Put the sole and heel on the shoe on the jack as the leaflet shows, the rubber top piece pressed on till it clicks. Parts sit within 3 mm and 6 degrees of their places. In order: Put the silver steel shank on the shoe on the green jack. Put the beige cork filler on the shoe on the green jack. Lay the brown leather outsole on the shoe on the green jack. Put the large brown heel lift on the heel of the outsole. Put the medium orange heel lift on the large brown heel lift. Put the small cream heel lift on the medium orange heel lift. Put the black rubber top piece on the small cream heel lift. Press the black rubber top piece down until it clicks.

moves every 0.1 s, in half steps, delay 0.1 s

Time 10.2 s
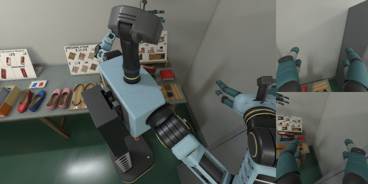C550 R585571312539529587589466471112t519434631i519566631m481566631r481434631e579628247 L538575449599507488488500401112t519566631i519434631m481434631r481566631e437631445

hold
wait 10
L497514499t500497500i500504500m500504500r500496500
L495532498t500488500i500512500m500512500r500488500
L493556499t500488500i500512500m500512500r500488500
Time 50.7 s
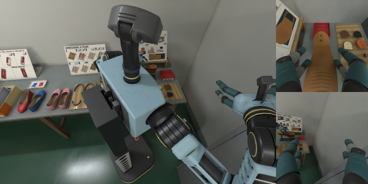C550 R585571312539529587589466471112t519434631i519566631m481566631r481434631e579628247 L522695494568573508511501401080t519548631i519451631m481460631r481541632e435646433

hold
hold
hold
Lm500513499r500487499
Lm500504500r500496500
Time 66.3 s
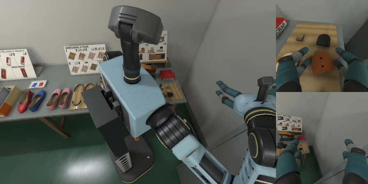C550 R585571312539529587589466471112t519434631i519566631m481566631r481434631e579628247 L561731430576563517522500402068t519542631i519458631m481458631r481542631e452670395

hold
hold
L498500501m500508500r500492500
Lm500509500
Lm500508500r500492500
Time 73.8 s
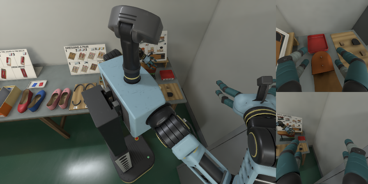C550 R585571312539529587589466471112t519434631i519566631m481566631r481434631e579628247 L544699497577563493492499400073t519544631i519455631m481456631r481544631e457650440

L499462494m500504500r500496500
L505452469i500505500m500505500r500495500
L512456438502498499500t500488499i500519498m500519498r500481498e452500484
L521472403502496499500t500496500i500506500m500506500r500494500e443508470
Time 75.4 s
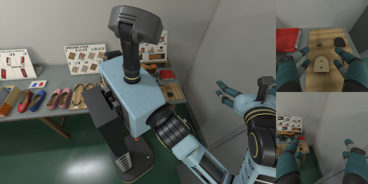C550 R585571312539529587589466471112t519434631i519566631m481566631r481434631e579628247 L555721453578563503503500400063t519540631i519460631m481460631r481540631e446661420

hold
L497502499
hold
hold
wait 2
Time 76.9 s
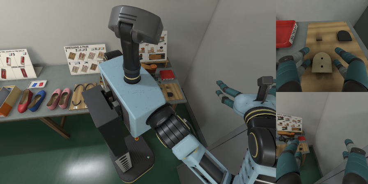C550 R585571312539529587589466471112t519434631i519566631m481566631r481434631e579628247 L555731454577563503503500400063t519540631i519460631m481460631r481540631e452663420

hold
hold
Lm500508500r500492500
Lm500507500r500493500
Lm500507500r500493500
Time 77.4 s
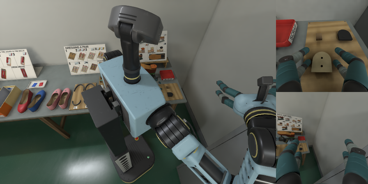C550 R585571312539529587589466471112t519434631i519566631m481566631r481434631e579628247 L555732454577563503503500400063t519540631i519460631m481463631r481537631e452664420

Lm500506500r500494500
Lm500506500r500494500
Lr500495501
hold
Lm500505500
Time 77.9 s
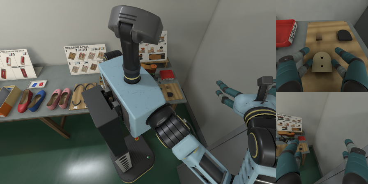C550 R585571312539529587589466471112t519434631i519566631m481566631r481434631e579628247 L555732454577563503503500400063t519540631i519460631m481467632r481533632e452664420

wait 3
L498488501
L498474501
L497450504
L495428509
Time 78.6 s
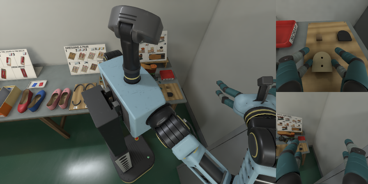C550 R585571312539529587589466471112t519434631i519566631m481566631r481434631e579628247 L555731454577563503503500400063t519540631i519460631m481467632r481533633e451663420

L493406521e467478519
L489388537501498497500e466472526
L486380549e468468531
L484378559499496498500
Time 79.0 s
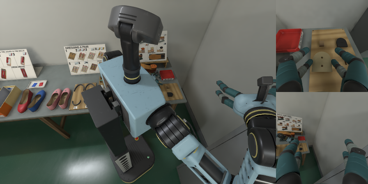C550 R585571312539529587589466471112t519434631i519566631m481566631r481434631e579628247 L554715457577563503504501400063t519540631i519460631m481467632r481533633e445659423

L480386572499496498500
L476398587499494498500
L472422605
L468446616500496500500e512472539
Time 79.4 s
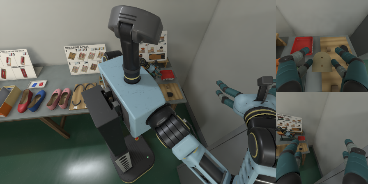C550 R585571312539529587589466471112t519434631i519566631m481566631r481434631e579628247 L551696469578563505507500400063t519540631i519460631m481467632r481533633e441653430

L467472619500496500500
L469488609500496500500
L476506587
L483520560
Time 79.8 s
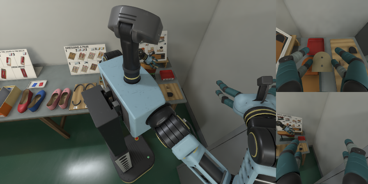C550 R585571312539529587589466471112t519434631i519566631m481566631r481434631e579628247 L546689490578563506509500400063t519540631i519460631m481467632r481533633e445648437

L490526534
L494522514
L497514504
L497506499
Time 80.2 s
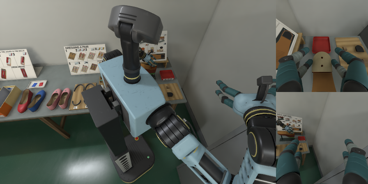C550 R585571312539529587589466471112t519434631i519566631m481566631r481434631e579628247 L544693498578563507509500400063t519540631i519460631m481467632r481533633e449649438

hold
hold
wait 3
L498500496500498500500
L500502496
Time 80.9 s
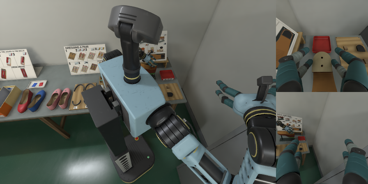C550 R585571312539529587589466471112t519434631i519566631m481566631r481434631e579628247 L543694498577563507510500400063t519540631i519460631m481467632r481533633e449649438

L500504496501498502500
L499506498
L499508498
L500510500
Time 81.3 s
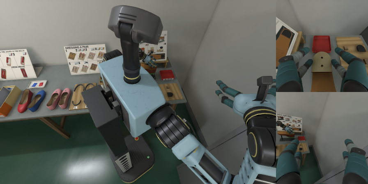C550 R585571312539529587589466471112t519434631i519566631m481566631r481434631e579628247 L544695498577563508511500401063t519540631i519460631m481467632r481533633e449649438

L499510498
L497510499
hold
hold
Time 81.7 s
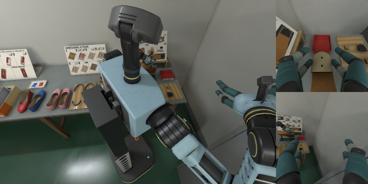C550 R585571312539529587589466471112t519434631i519566631m481566631r481434631e579628247 L544696498577563508511500401063t519540631i519460631m481467632r481533633e450650438

L499500498
hold
hold
Lm500502500r500498500
Lm500501500r500501500
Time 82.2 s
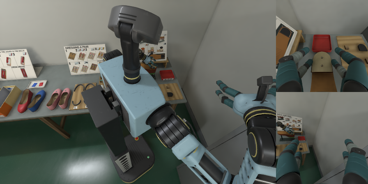C550 R585571312539529587589466471112t519434631i519566631m481566631r481434631e579628247 L544697498577564508511500401063t519540631i519460631m481467632r481533633e450650438

Lt500502500i500498500m500498500r500502500
Lt500505500i500495500m500496500r500504500
Lt500503500i500497500m500495500r500504500
Lt500501500m500492499r500508499
Lt500499500m500493499r500507499
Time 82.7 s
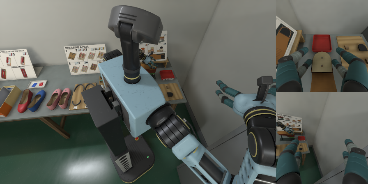C550 R585571312539529587589466471112t519434631i519566631m481566631r481434631e579628247 L544697498577564508511500401070t519543631i519457631m481464632r481537633e450650438

Lr500505499
Lr500502499
hold
hold
L499480498t500495500i500505500m500505500r500496500
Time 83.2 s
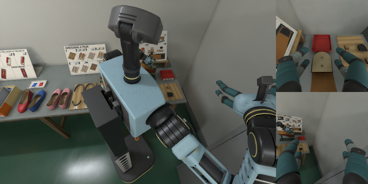C550 R585571312539529587589466471112t519434631i519566631m481566631r481434631e579628247 L544697498577564508511500401069t519543631i519457631m481457631r481543631e450650438

L503464492r500495500
L517460467t500497500
L533466439t500488499i500518498m500518498r500481498e484502490
L549480409501502497500t500499500i500501500m500501500r500499500
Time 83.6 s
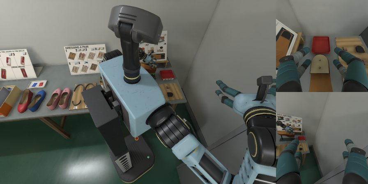C550 R585571312539529587589466471112t519434631i519566631m481566631r481434631e579628247 L545692495577564509511501401060t519538631i519462631m481462631r481538631e448648438

L559492393501504497500t500502500
L564504386
L563512384499504498500i500496500m500496500
L563524387498504496500e523540466
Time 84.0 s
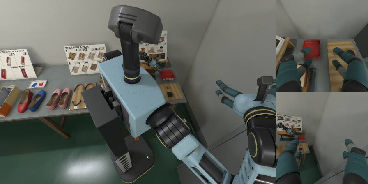C550 R585571312540529587589466471112t519434631i519566631m481566631r481434631e579628247 L556691477577563508510501400058t519537631i519463631m481463631r481537631e447651435

L561536388498504496500e533546457
L561546392499504498500e539548452
L559554393499504498500e542546448
L556560397499504498500e544544445
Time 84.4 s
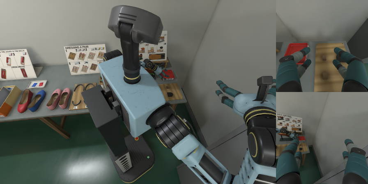C550 R585571312540529587589466471112t519434631i519566631m481566631r481434631e579628247 L567698458578562506508500400059t519538631i519462631m481462631r481538631e452658429

L554564398501504497500e545540442
L551566404501504497500e545536442
L546568413
L534568434
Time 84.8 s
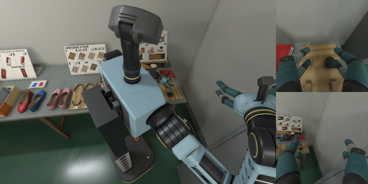C550 R585571312540529587589466471112t519434631i519566631m481566631r481434631e579628247 L577710441579561505505500400059t519538631i519462631m481462631r481538631e459665419

L523564455
L509554478
L501540493
L496524497
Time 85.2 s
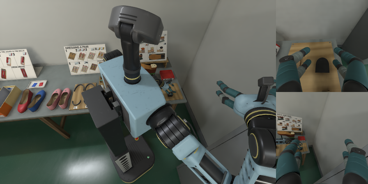C550 R585571312540529587589466471112t519434631i519566631m481566631r481434631e579628247 L582720433579561504505500400059t519538631i519462631m481462631r481538631e465669413

hold
hold
hold
L498500501
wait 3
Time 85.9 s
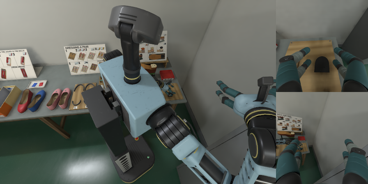C550 R585571312539529587589466471112t519434631i519566631m481566631r481434631e579628247 L581723433579561504505500400059t519538631i519462631m481462631r481538631e466669413

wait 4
L498514501500502500500
L498528501
L496540502498502501500
L496542502498502501500
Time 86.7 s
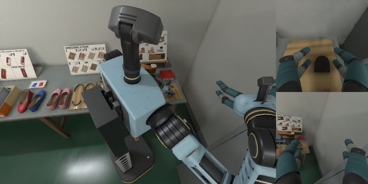C550 R585571312539529587589466471112t519434631i519566631m481566631r481434631e579628247 L582726433579561504504500400059t519538631i519462631m481462631r481538631e467668413

L496536502
L498524501
hold
L497504499
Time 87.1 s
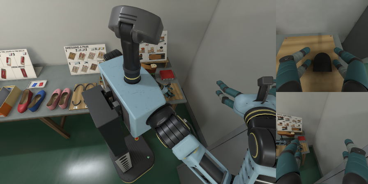C550 R585571312539529587589466471112t519434631i519566631m481566631r481434631e579628247 L581732433579562503503500400059t519538631i519462631m481462631r481538631e469668415

hold
hold
Lm500507500r500492500
Lm500506501r500494501
Lr500494501
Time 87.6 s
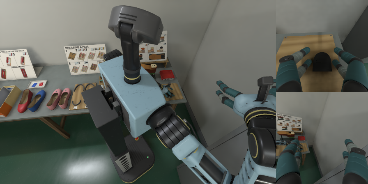C550 R585571312539529587589466471112t519434631i519566631m481566631r481434631e579628247 L581732433579562503503500400059t519538631i519462631m481465631r481535631e470668415

Lm500505501r500495501
Lm500506500r500494500
Lm500506500r500493500
Lm500507499r500493499
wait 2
L498488501
L498474501m500507500
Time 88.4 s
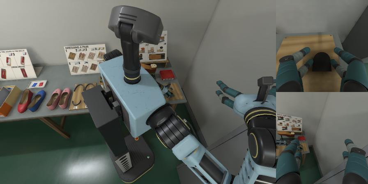C550 R585571312539529587589466471112t519434631i519566631m481566631r481434631e579628247 L581732433579562502503500400059t519538631i519462631m481469632r481530633e470668415

L495452504
L490436512e475500499
L477420536
L463412561
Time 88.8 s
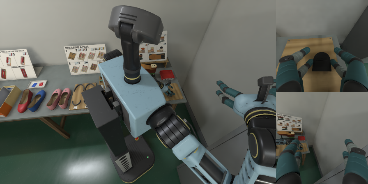C550 R585571312539529587589466471112t519434631i519566631m481566631r481434631e579628247 L581725434579562503504500400059t519538631i519462631m481469633r481530633e467668415

L454412578499498498500
L447416588499496498500
L446418594e450460553
L444418594502496499500
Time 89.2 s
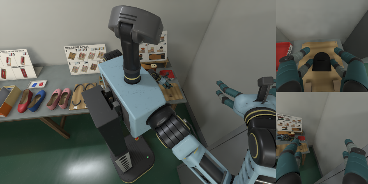C550 R585571312539529587589466471112t519434631i519566631m481566631r481434631e579628247 L574710446579562504505499400059t519538631i519462631m481469633r481530633e458664422

L442422595
L441426598500496500500
L439436603
L437446607499496498500e468452538
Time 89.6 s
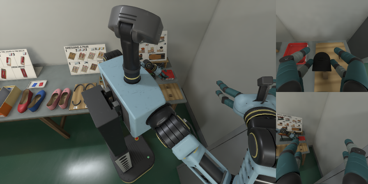C550 R585571312539529587589466471112t519434631i519566631m481566631r481434631e579628247 L564697462578562506507500400059t519538631i519462631m481469633r481530633e450655432

L435460612e477462529
L433474613500496500500e486472522
L437486607
L443496597
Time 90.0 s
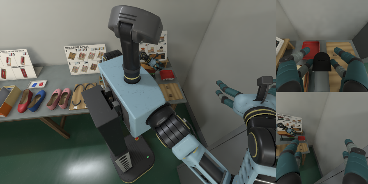C550 R585571312539529587589466471112t519434631i519566631m481566631r481434631e579628247 L553689482579561507509499400059t519538631i519462631m481469633r481530633e445648437

L455510576
L467520554502498499500
L480526528
L490522512
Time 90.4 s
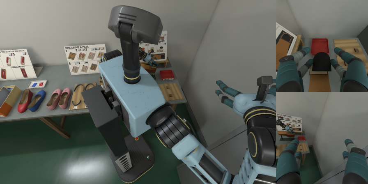C550 R585571312539529587589466471112t519434631i519566631m481566631r481434631e579628247 L544690496579561507509499400059t519538631i519462631m481469633r481530633e446647439

L496514502
hold
hold
hold
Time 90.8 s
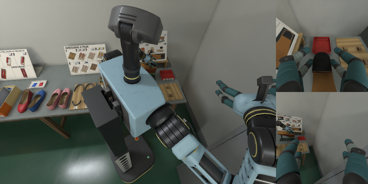C550 R585571312539529587589466471112t519434631i519566631m481566631r481434631e579628247 L543693498579561508510500400059t519538631i519462631m481469633r481530633e447648439

hold
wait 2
L498498496500498500500
L498500496500496500500
hold
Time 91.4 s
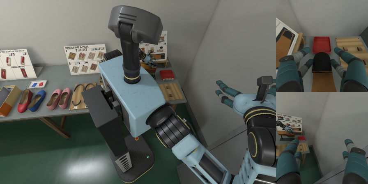C550 R585571312539529587589466471112t519434631i519566631m481566631r481434631e579628247 L543693498579561508511500401059t519538631i519462631m481469633r481530633e447648439

L498502496
L498502496
L499504498
L499504498
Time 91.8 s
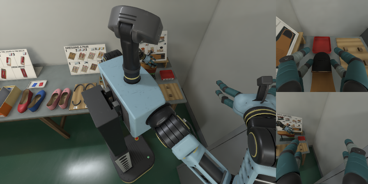C550 R585571312539529587589466471112t519434631i519566631m481566631r481434631e579628247 L543694497578561509512500401059t519538631i519462631m481469633r481530633e447648439

L499504498
hold
hold
hold
